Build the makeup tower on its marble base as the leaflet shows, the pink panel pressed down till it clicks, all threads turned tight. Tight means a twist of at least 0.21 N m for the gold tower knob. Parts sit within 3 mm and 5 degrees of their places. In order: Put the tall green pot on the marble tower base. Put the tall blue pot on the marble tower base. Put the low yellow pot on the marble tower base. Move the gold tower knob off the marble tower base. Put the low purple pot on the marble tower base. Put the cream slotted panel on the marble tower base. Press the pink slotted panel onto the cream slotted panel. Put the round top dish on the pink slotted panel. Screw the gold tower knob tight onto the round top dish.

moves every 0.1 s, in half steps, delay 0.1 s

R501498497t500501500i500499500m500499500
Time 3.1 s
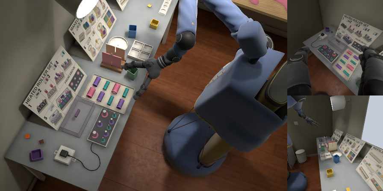C563 R512822436425560474467499594152t500408677i515590678m485590678e583754564

R505504515500502500500t500509500i500491500m500491500
R510514545501506497500t500512500i500488500m500488500
R517528570502514493500t500511499i500489499m500489499
R518542582503524491500t500508499i500490499m500490499e524482522
R519556584505532488500t500506500i500489500m500489500e535432493
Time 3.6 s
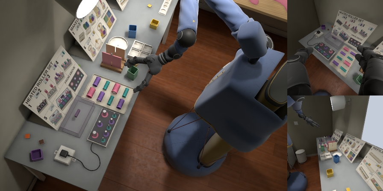C563 R514826448425563480474500597132t500421677i515576678m485576678e586754569

R518564582504534486500t500506500i500488500m500488500e545402471
R519566578503534484500t500506500i500488500m500488500e529432474
R519570578503534482500t500507500i500488500m500488500e516452472
R513574580501536483500t500508500i500488500m500488500e508464472
R515574577499536485500t500509500i500488500m500488500e496490480
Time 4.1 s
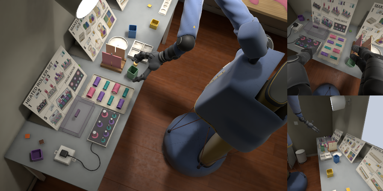C563 R519845471431572503504500600104t500432677i515558678m485558678e593737564

R515578573499534484500t500509500i500488500m500488500e494492477
R515580571499534484500t500509500i500488500m500488500e492490475
R514578569498534486500t500510500i500488500m500488500e484510489
R513580567498534486500t500510500i500488500m500488500
R508584565495534485500t500511500i500488500m500488500
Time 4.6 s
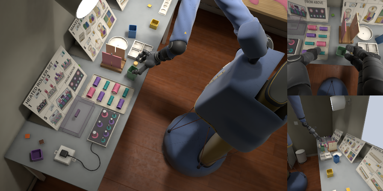C563 R523867492444581521536501593071t500446677i515540678m485540678e592735559

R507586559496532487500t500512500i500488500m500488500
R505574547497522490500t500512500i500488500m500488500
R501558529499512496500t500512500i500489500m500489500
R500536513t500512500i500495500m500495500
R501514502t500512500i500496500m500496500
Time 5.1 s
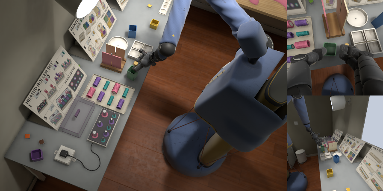C563 R524887505456586528554501584036t500464677i515523678m485523678e585749564

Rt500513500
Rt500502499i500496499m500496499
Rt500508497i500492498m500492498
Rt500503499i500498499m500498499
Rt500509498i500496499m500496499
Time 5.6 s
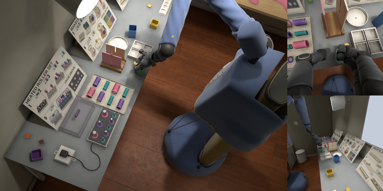C563 R524888505456585528554500584016t500478675i515516677m485516677e585751564

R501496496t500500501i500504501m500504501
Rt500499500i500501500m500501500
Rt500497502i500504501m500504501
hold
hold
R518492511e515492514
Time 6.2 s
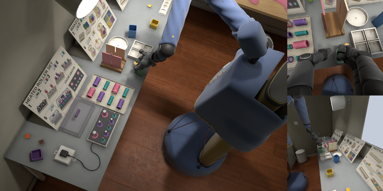C563 R524887505456585528554500584017t500479676i515519678m485519678e585751564

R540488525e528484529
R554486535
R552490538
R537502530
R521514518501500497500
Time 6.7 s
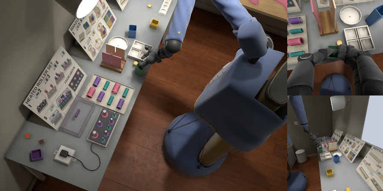C563 R534885512456585528554501584018t500479677i515519678m485519678e591747571

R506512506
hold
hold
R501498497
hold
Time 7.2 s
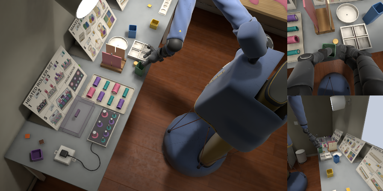C563 R537887515457586528554500584018t500479677i515520678m485520678e592748573

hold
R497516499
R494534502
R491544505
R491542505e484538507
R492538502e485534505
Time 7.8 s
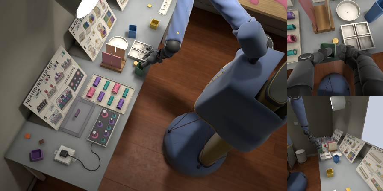C563 R535894516457586528554500584018t500479677i515520678m485520678e589754574

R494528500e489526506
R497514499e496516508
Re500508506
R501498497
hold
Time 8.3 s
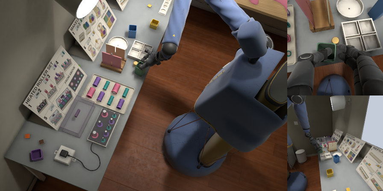C563 R534900517457586528554500584018t500479677i515520678m485520678e587759574

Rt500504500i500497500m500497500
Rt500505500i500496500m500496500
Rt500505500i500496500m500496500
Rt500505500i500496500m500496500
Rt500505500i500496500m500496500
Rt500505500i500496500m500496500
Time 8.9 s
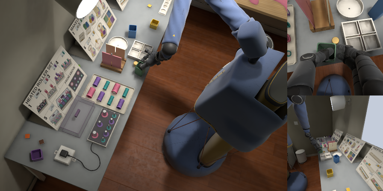C563 R534900517457586528554500584008t500485677i515515678m485515678e587759574

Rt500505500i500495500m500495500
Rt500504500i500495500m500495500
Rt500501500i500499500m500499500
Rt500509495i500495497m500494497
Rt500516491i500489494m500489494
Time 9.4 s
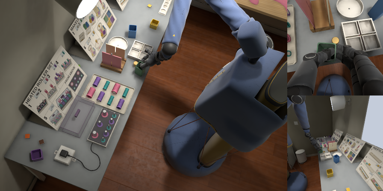C563 R534900517457586528554500584000t500489677i515511679m485512679e587759574

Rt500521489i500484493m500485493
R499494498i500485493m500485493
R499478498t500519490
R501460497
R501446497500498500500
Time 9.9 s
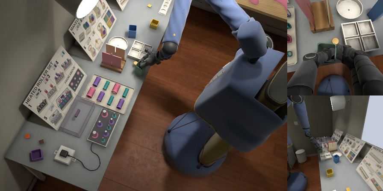C563 R534898517457586528554500584000t500491676i515510677m485511677e587758574

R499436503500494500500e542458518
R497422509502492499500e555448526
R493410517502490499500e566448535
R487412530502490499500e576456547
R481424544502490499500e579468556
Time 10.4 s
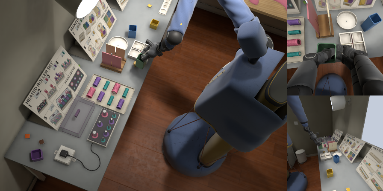C563 R533878520455585526548499588000t500491676i515510677m485511677e599745579

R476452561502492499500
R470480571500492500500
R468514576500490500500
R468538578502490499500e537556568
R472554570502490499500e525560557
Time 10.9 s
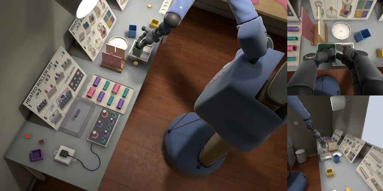C563 R526872538454586522540498592000t500491676i515510677m485511677e616745595

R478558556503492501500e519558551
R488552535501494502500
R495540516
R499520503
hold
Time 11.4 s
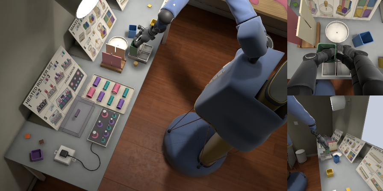C563 R521886549453586520535497593000t500491676i515510677m485511677e620758605

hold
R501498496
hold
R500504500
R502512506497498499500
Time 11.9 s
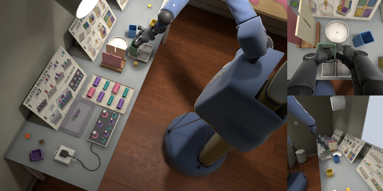C563 R521886549452586521535497593000t500491676i515510677m485511677e619758605

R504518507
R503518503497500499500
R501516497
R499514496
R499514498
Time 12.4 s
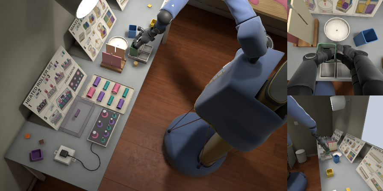C563 R522891551453586519535498594000t500491676i515510677m485511677e620762607

R501514497
R501510497
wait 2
Rt500509496i500493497m500492497
R499498498t500499500i500499500m500499500
Rt500498500i500501500m500501500
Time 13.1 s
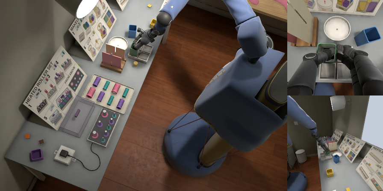C563 R522894550453586519535498594000t500491676i515511677m485511678e619765608

R499496498t500498500i500503500m500503500
R501494497t500497500i500504500m500504500
R501492497t500492500i500508500m500508500
R501480497t500492500i500505500m500505500e509488501
R499468498i500504500e515478501
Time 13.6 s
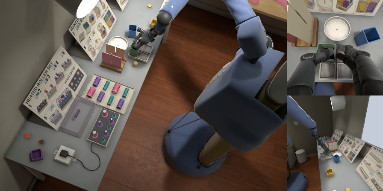C563 R522893551453586519535499594011t500483676i515517677m485517678e619764608

R501454502m500501500
R501448510500498500500
R501450535501490502500
R500456565501484504500
R502470590500482506500e607520562
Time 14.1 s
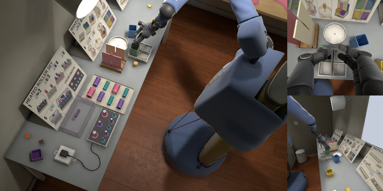C563 R522881556452586517530498595017t500480676i515519677m485519678e627758610

R501484601500480506500e612534565
R499498606500478506500e608548561
R496508604500476506500e600554554
R494520599500478506500
R493530588500480506500
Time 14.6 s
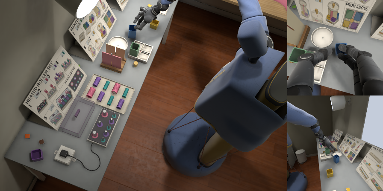C563 R521880584445583507511499599017t500480676i515519677m485519678e654766625

R493538561499486504500
R492536532
R494522508501498502500
R497504499
hold
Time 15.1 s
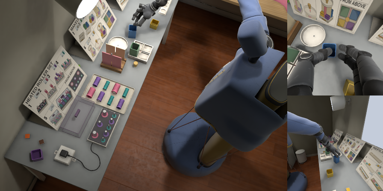C563 R519888596443582501502500600017t500480676i515519677m485519678e662776630

hold
hold
hold
R493514498
R487532500
R485542501e477526501
